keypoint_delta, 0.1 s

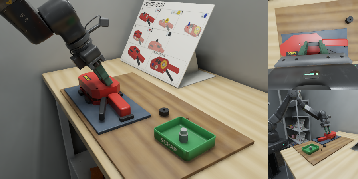R -101 263 675, 39 89 23, 49 0 -87, 39. Camera 347, -2 41 91, 100 5 0

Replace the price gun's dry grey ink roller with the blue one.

R500504499504500492495500509
